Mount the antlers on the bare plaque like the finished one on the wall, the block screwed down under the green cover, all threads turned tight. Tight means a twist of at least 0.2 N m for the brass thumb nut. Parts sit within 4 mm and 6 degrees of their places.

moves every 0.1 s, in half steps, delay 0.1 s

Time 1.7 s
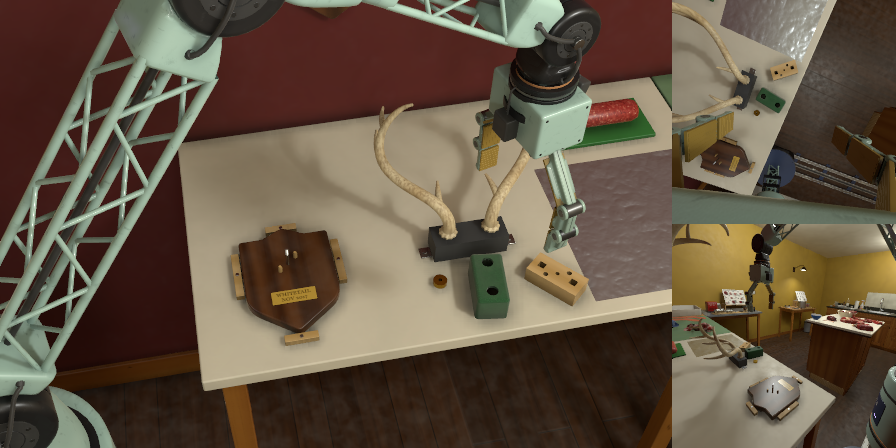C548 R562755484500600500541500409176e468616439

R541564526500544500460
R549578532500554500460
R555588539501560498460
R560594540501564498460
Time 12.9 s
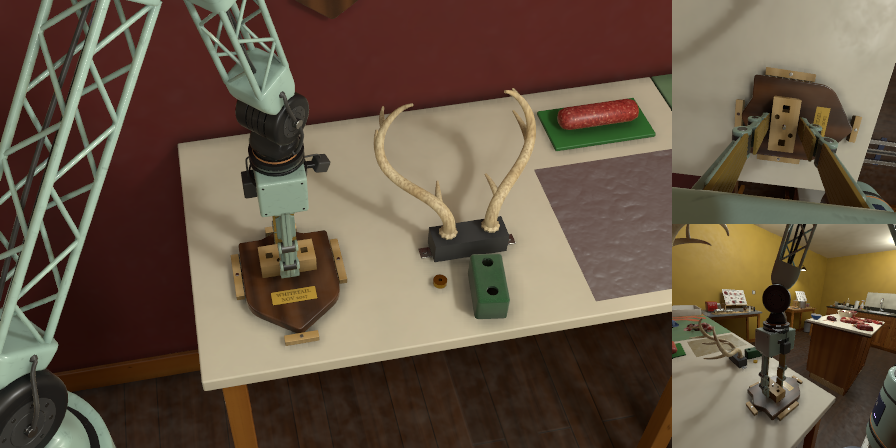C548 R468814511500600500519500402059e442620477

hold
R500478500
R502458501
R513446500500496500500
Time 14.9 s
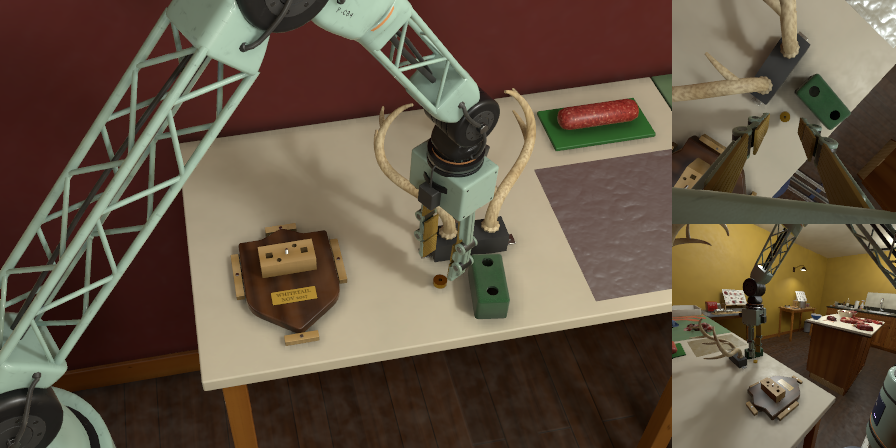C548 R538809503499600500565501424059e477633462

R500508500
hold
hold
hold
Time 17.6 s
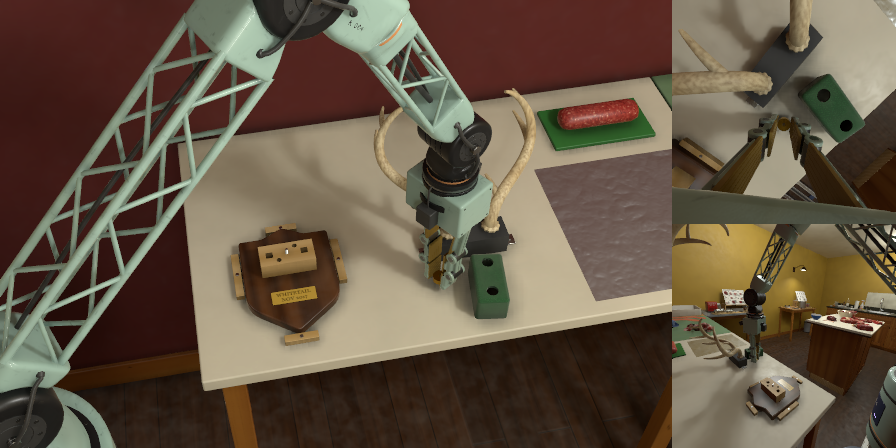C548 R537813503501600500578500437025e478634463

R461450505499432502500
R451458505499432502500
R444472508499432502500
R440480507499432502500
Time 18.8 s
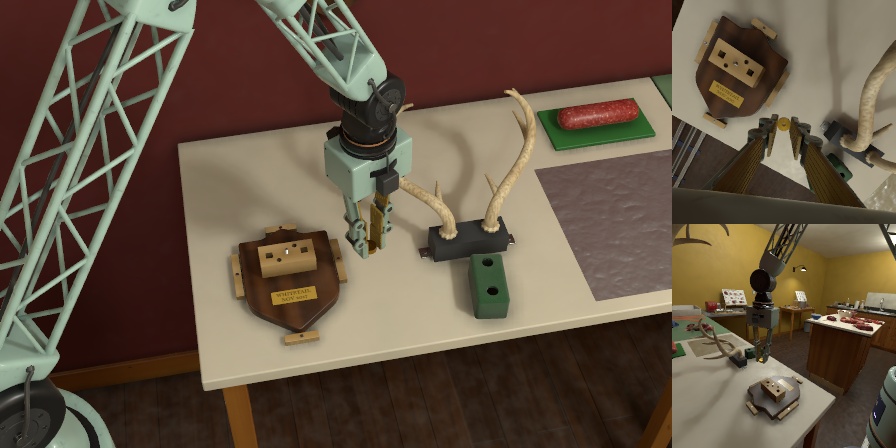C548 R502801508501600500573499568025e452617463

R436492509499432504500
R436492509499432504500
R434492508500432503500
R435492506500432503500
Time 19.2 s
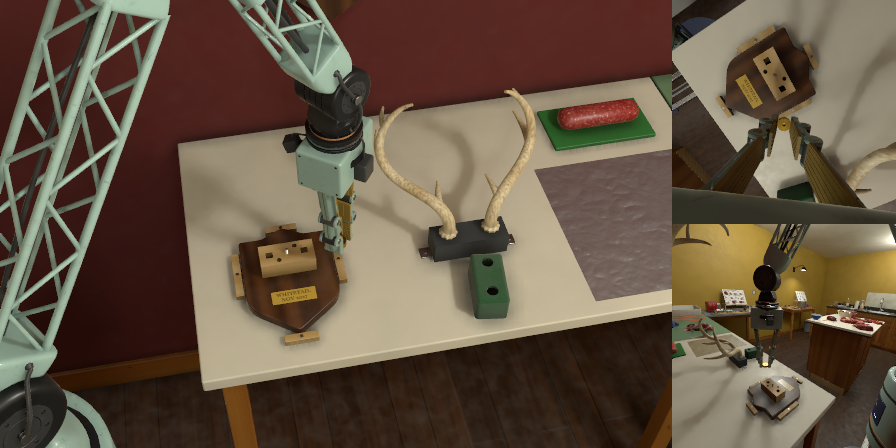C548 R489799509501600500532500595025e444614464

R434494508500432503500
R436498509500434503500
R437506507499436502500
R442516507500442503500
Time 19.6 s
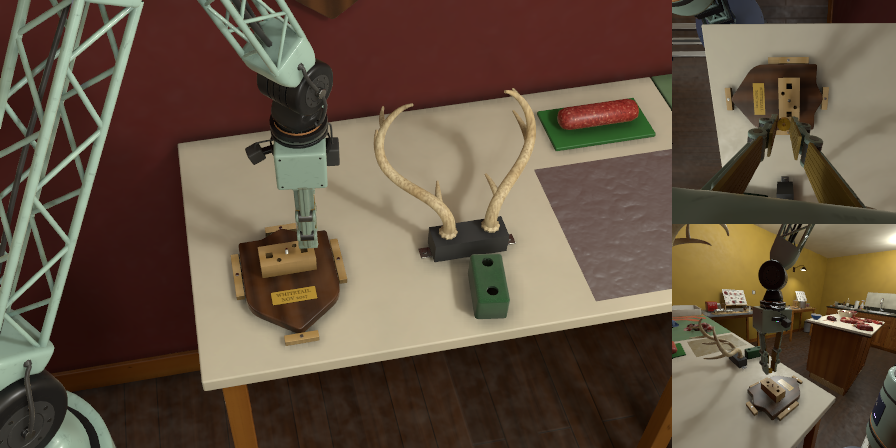C548 R475798511501600500484500599025e436611465

R462524504500462503500
R482528501
R497520500
R500508500
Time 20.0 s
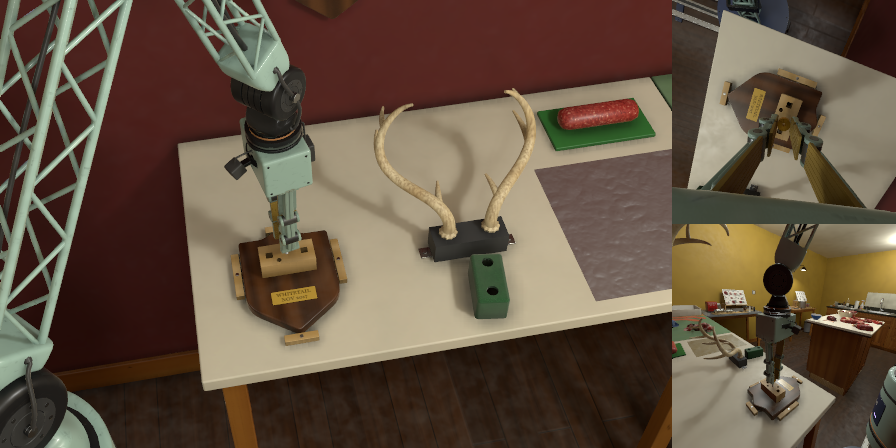C548 R468803511500600500462500593025e436613469

hold
hold
hold
hold
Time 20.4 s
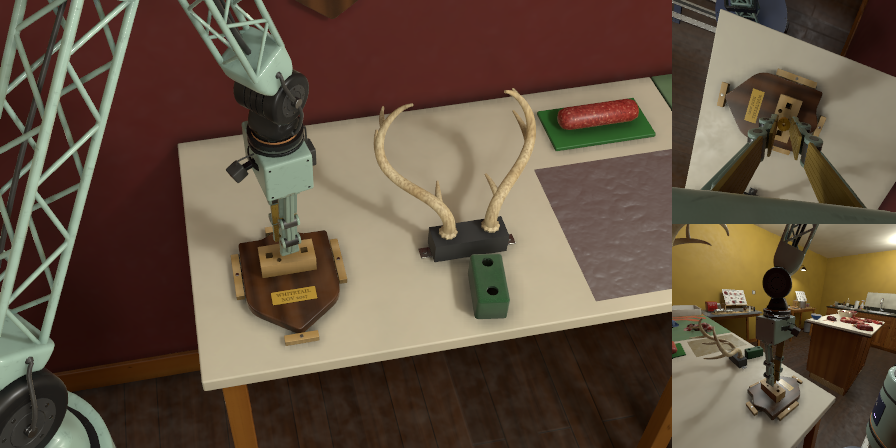C548 R468803511500600500463500593025e437613469

hold
R498500499
R498502499
R498504499
R498508499
R500512500
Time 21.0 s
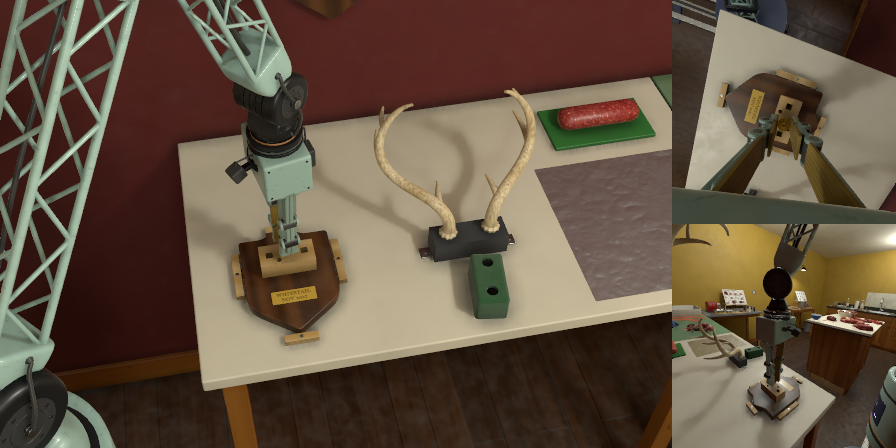C548 R468804511500600500463500593025e437613470

R500514500
R500512500
R500508500
R500504500
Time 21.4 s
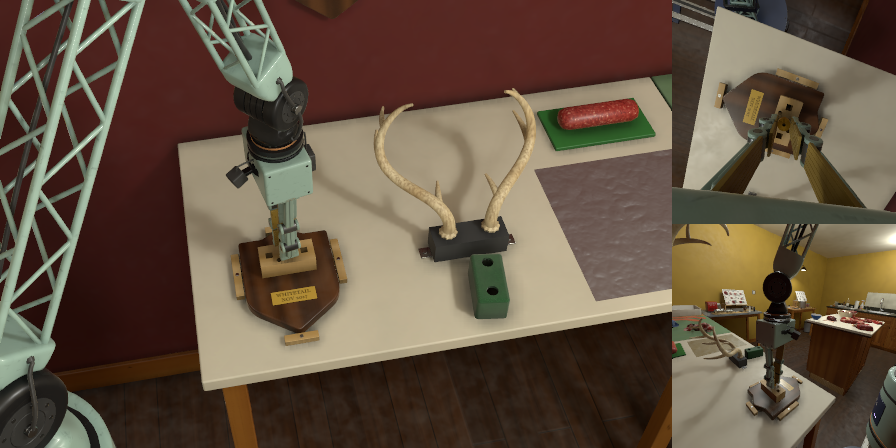C548 R468807511500600500463500593025e438615471

hold
R500500500
hold
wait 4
R500500500500530500500
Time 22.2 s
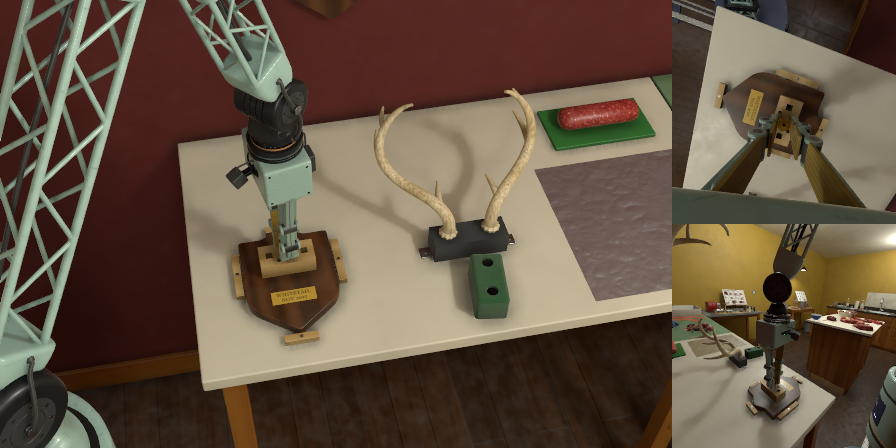C548 R468807511500600500463500593025e438615471

R500500500500560500500
R500500500502576501500
R500500500502574501500
R500500500500574500500
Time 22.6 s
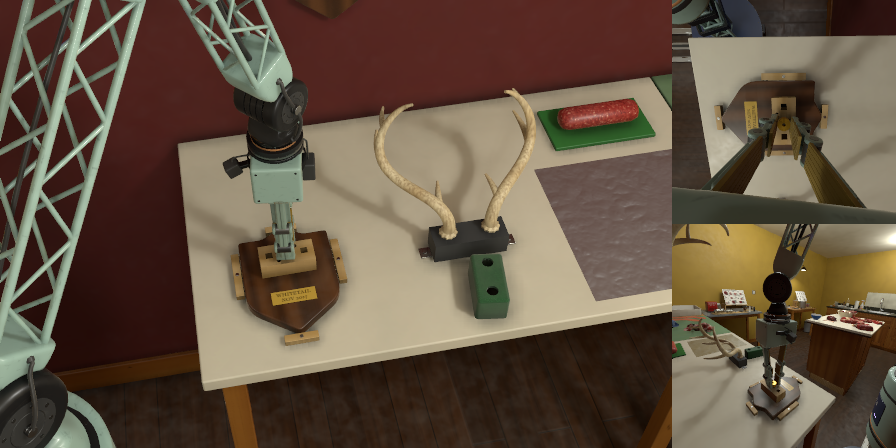C548 R468807511500600500510500600025e438615471

R499500502500574500500
R500500500500576500500
R502500501502576501500
R502500501502574501500
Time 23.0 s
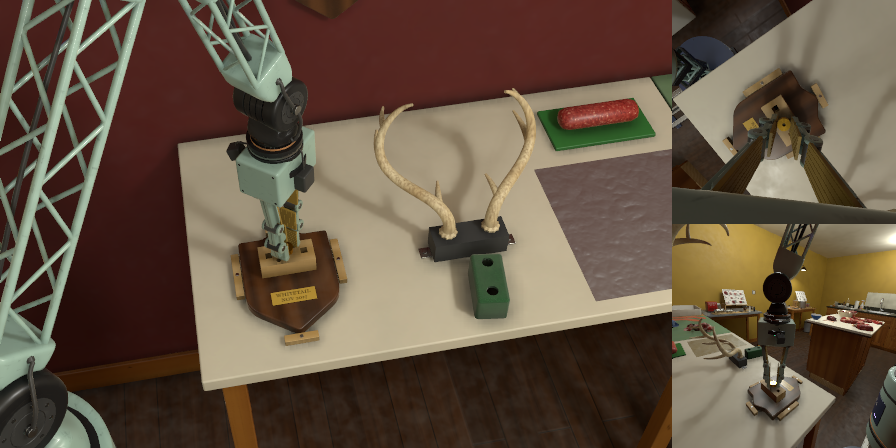C548 R468807511500600500560500580024e438615471

R502500501500574500500
R500500500500576500500
R500500500500576500500
R500500500500574500500
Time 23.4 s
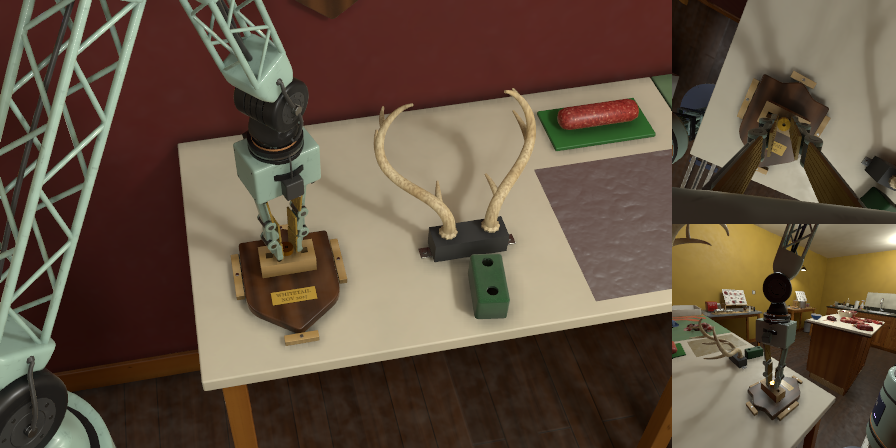C548 R468807511500600500593500538024e438615471

R502500501500574500500
R500500500500574500500
R500500500502576501500
R500500500502576501500
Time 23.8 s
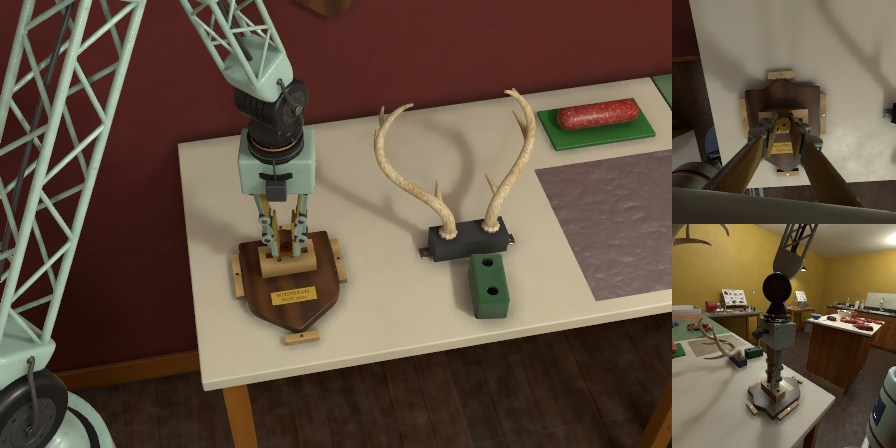C548 R468807511500600500599500485024e438615471

R500500500502576501500
R500500500499574502500
R500498500499574502500
R502498501499576502500
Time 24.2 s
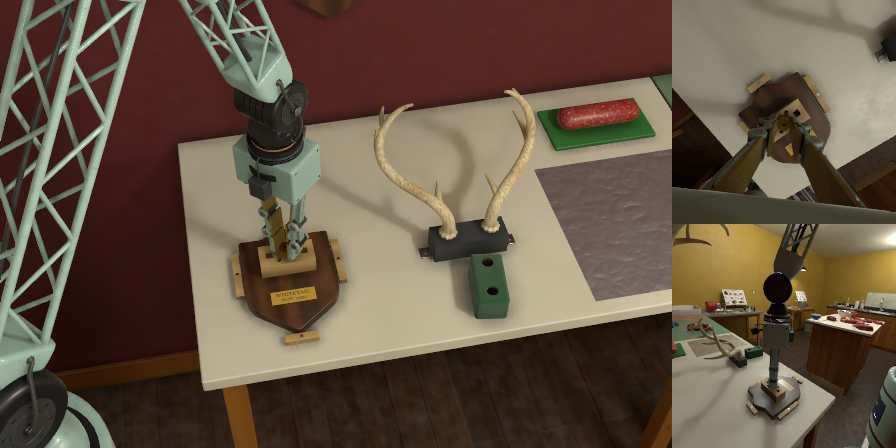C548 R468807511500600500577500436024e438615471

R500498500500576500500
R500498500500576500500
R500498500500576500500
R501498498500574500500
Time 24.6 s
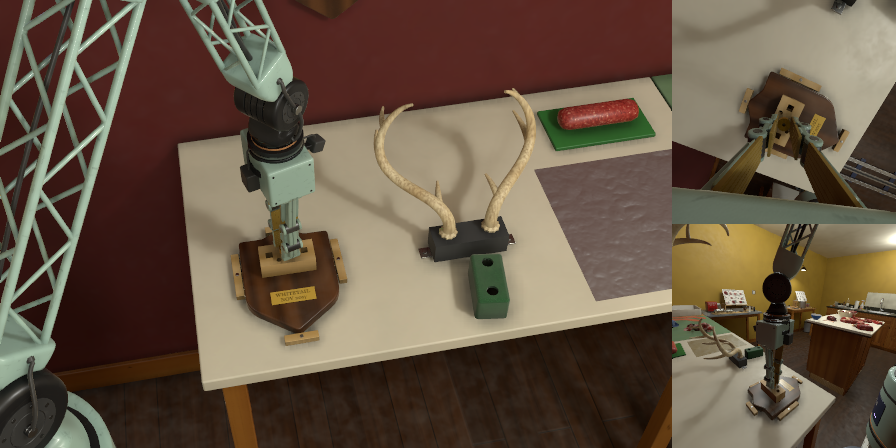C548 R469807512500600500531500405024e438615472

R501498498500574500500
R498498499500574500500
R500498500500576500500
R498498499500576500500
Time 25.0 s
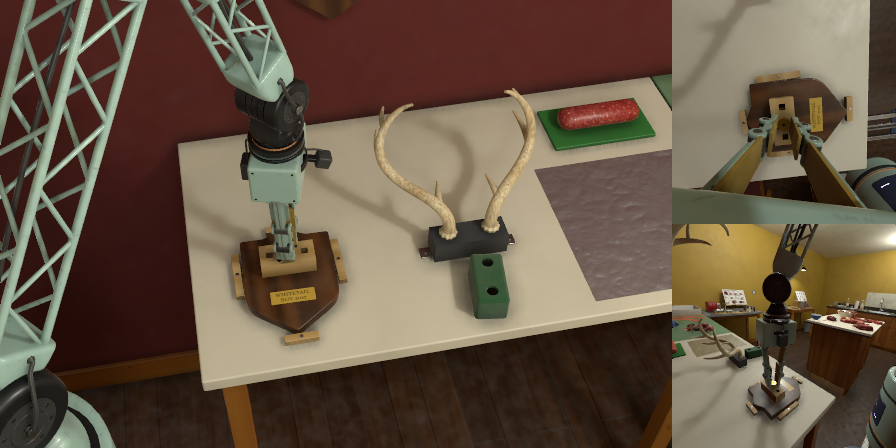C548 R469807511500600500478500402024e438615472

R500498500500574500500
R498498499500574500500
R500498500500576500500
R498498499500576500500
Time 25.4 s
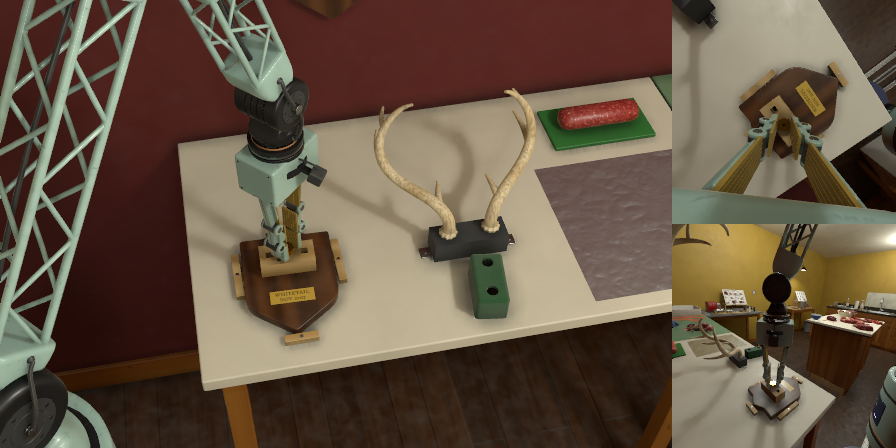C548 R469807511500600500431500428024e438615472

R500498500500576500500
R498498499500574500500
R500498500500574500500
R498498499500574500500
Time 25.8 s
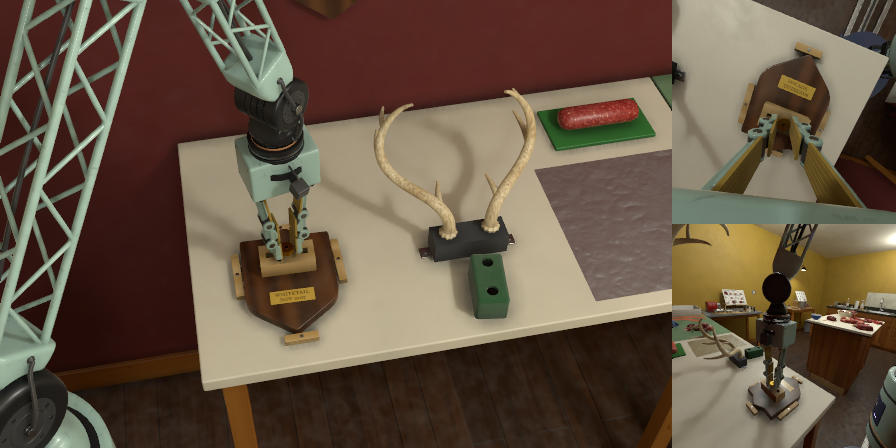C548 R468807511500600499403500474024e438615472

R498498499500576500500
R498498499500576500500
R500498500500570500500
R500498500500544500500
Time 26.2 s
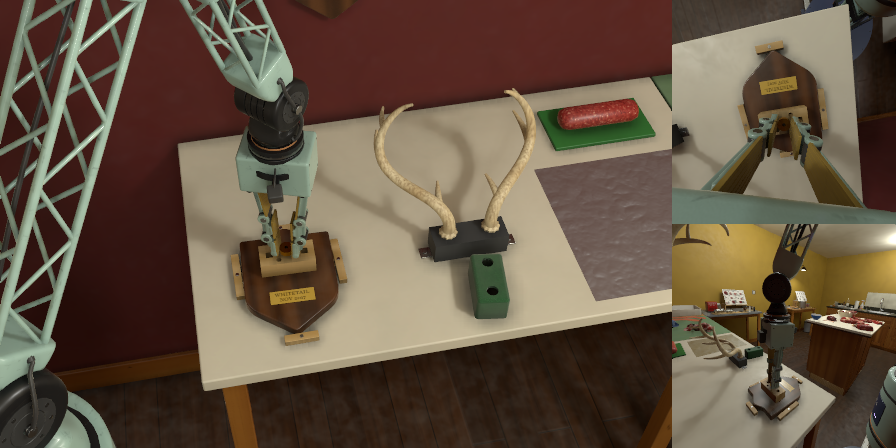C548 R468807511500600499404500527024e438615472

R500498500500518500500
hold
hold
R500498500500498500510
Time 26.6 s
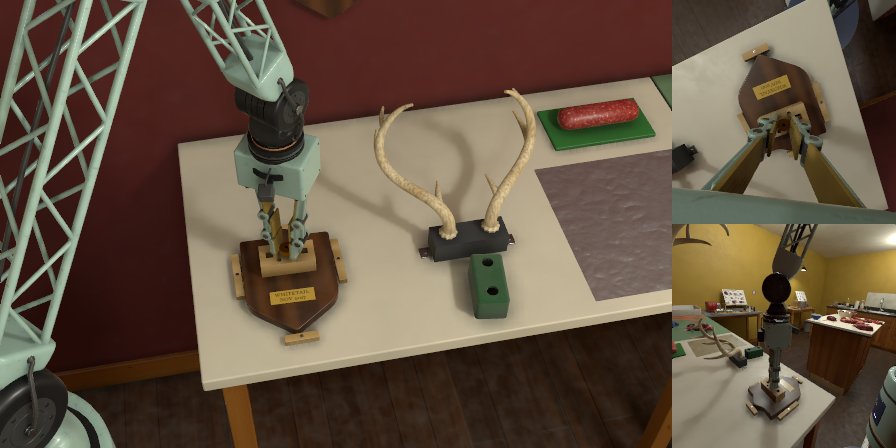C548 R468807511500600499406500535024e438615472

R500498500500492500500
R500498500500466500500
R500500500500440500500
R500500500500426500500
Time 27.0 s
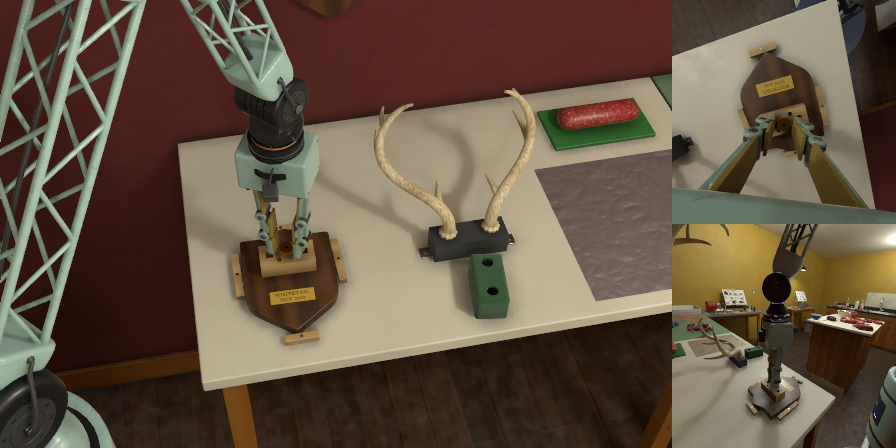C548 R468807511500600499401500513035e438615472

R498500499500424500500
R498500499500424500500
R500500500500424500500
R502500501500424500500
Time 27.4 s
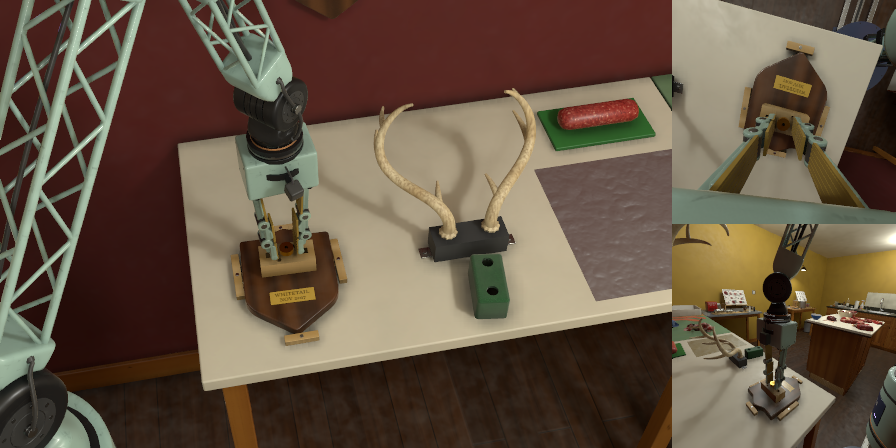C548 R468807511500600500409500459035e438615472

R500500500500426500500
R500500500500426500500
R500500500500424500500
R500500500500424500500
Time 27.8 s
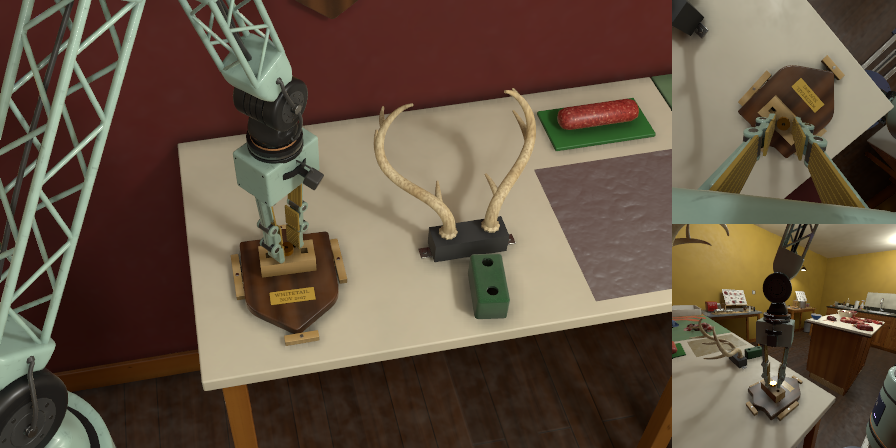C548 R468806511500600500443500418035e438615471

R500500500500424500500
R500500500500424500500
R500500500500424500500
R500500500500426500500
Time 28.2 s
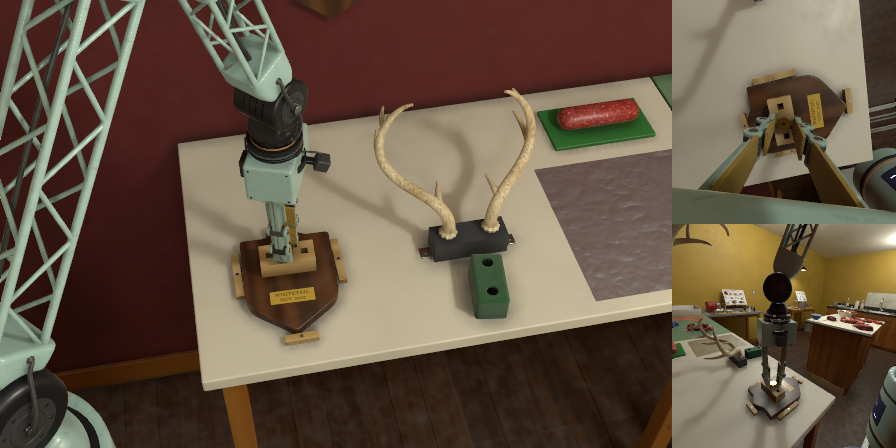C548 R468807511500600500495500400035e438615471

R500500500500426500500
R500500500500424500500
R500500500500424500500
R500500500500426500500
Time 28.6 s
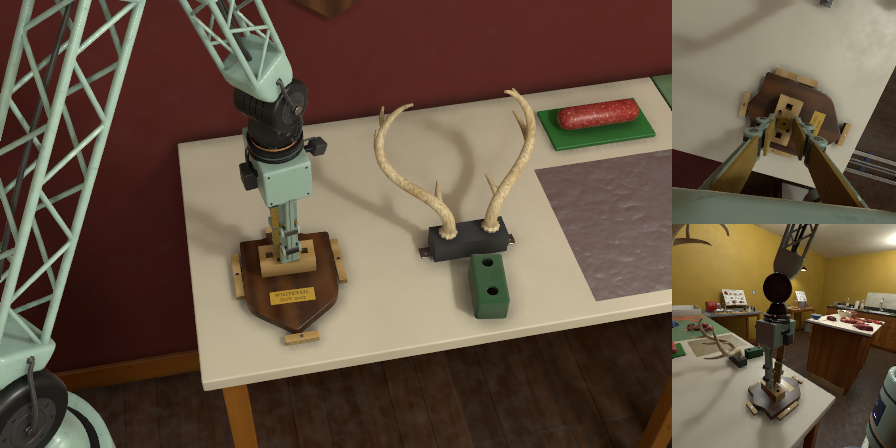C548 R468807511500600500548500412035e438615471

R500500500500426500500
R500500500500424500500
R500500500500424500500
R500500500500424500500
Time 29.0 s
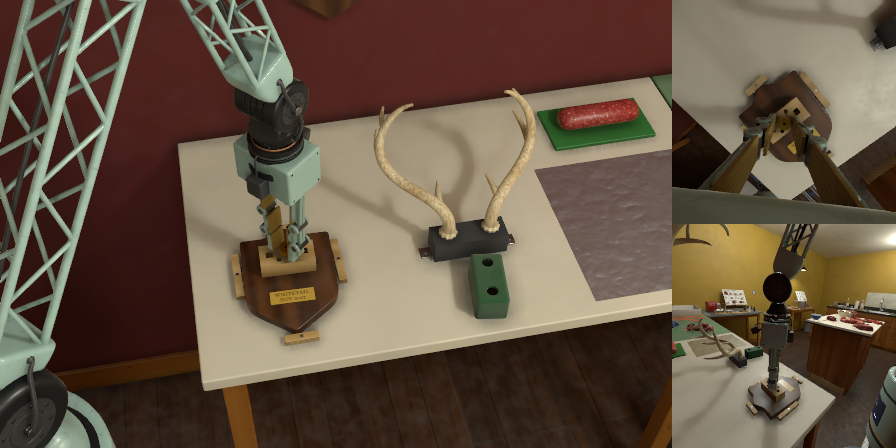C548 R468807511500600500590501455035e438615471

R500500500500424500500
R500500500501424498500
R500500500501426498500
R500500500500426500500
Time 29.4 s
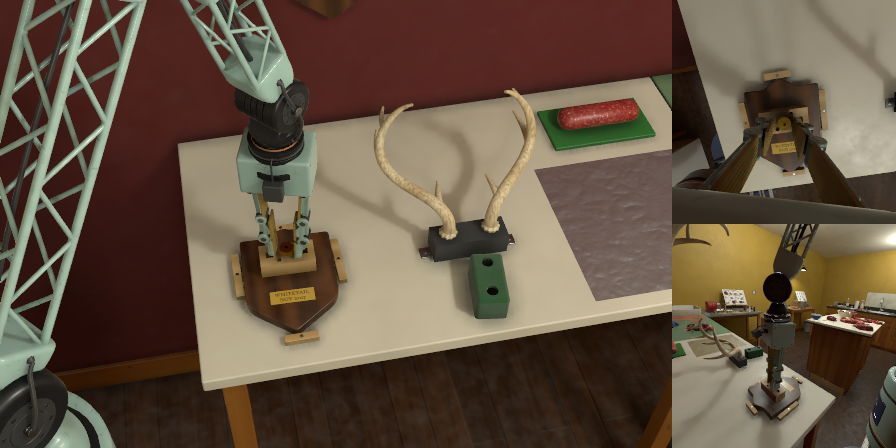C548 R468807511500600501600500502035e438615471

R500500500500424500500
R500500500500424500500
R500500500500424500500
R500500500498426499500
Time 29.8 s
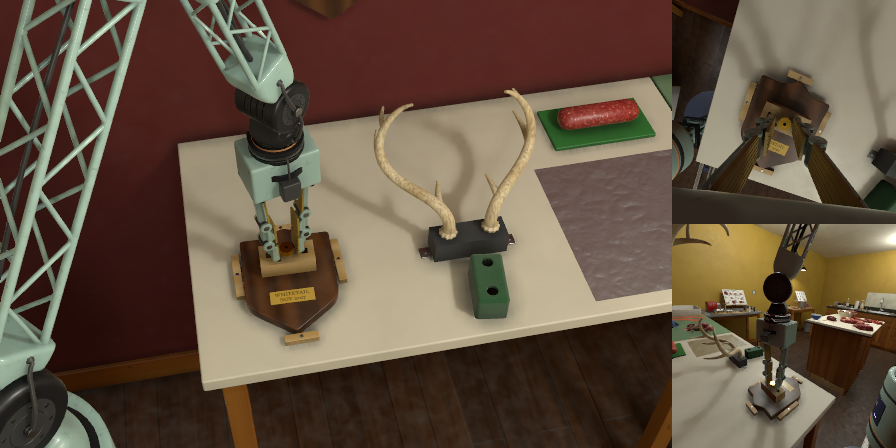C548 R468807511499600501584500554035e439615471

R500500500498426499500
R500500500500424500500
R500500500500424500500
R500500500500426500500
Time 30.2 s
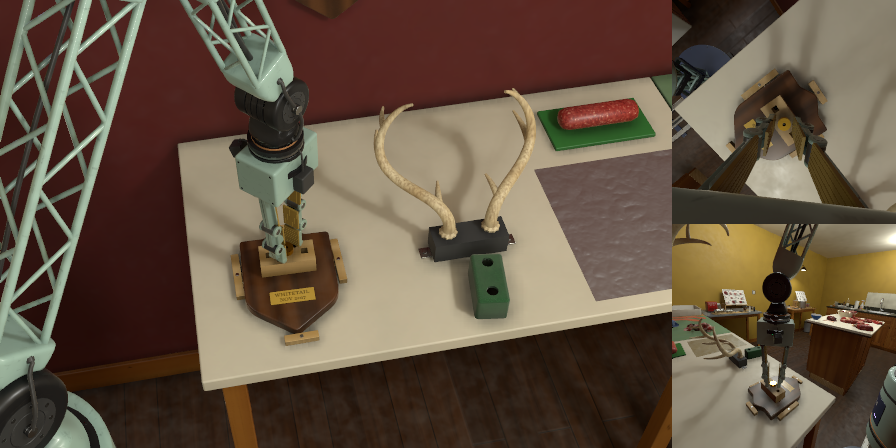C548 R468807511499600500544500590035e438615471

R500500500500424500500
R501500498500424500500
R500500500500424500500
R500500500500426500500
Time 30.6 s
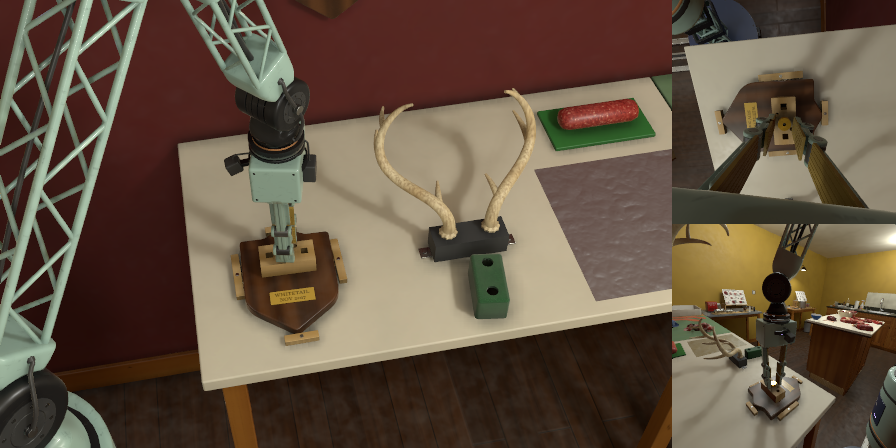C548 R468806511500600500491500600035e438615471

R500500500500430500500
R500500500500456500500
R500500500500484500500
R500500500500498500500
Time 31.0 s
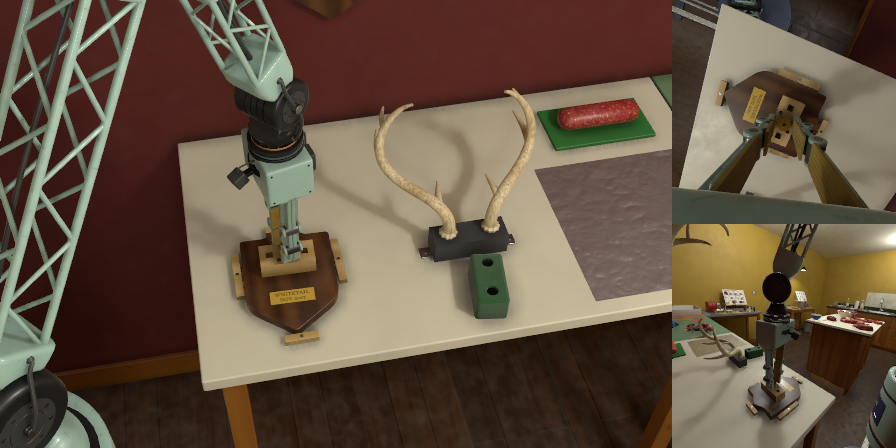C548 R468807511500600500458500591035e438615472

hold
R500500500500502500466
hold
R500500500500510500500
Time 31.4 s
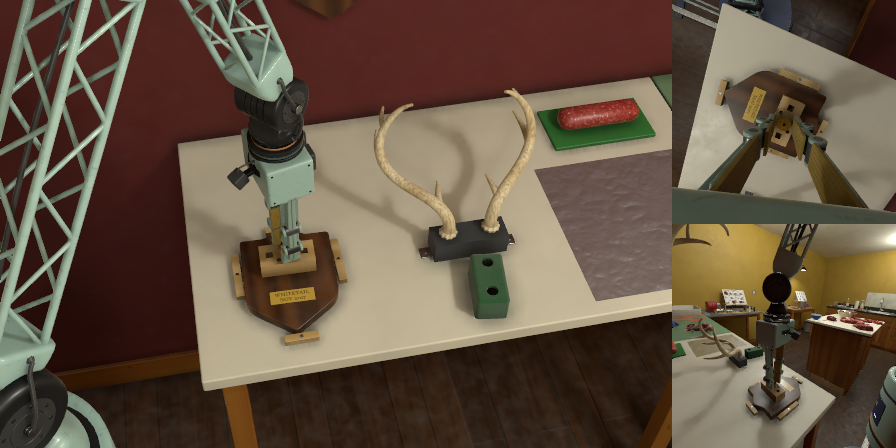C548 R468807511500600499459500591033e438615472

R498498499500538500500
R500500500500568500500
R500500500500584500500
R500500500500588500500
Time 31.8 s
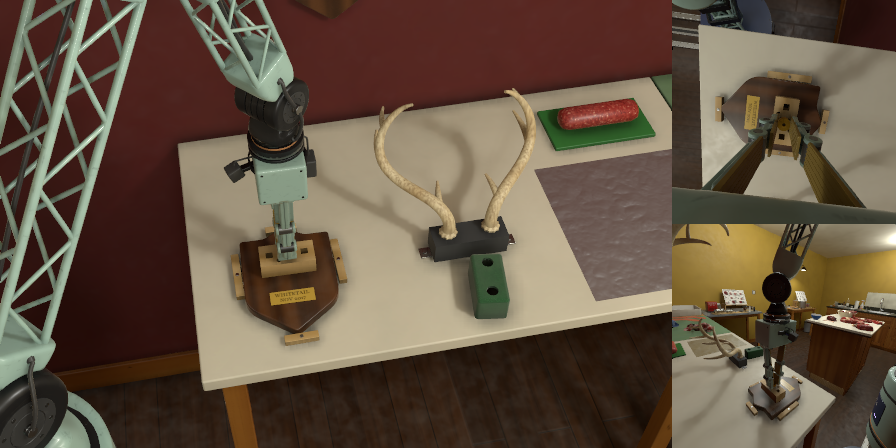C548 R468807511500600500498500600023e438615472

R500500500500588500500
R500500500500586500500
R500500500500584500500
R500500500500584500500
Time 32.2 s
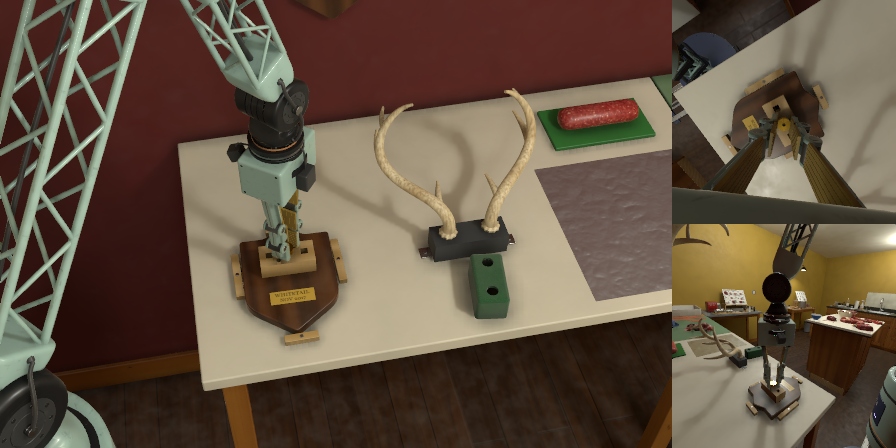C548 R468807511499600500563500578023e438615472

R500500500500584500500
R500500500500584500500
R500500500500582500500
R500500500500582500500
